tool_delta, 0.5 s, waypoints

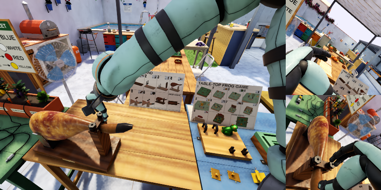R -137 290 281, 0 100 0, -77 0 64, 42, tips 12 12 104, 18 67 106, 4 67 105. L -482 220 318, 95 6 30, 29 6 -95, 81, tips 12 18 99, 18 -97 100, 4 -98 101. Base. Head -21 34. Camera 677, 1 59 80, 100 -2 0

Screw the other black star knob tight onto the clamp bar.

done
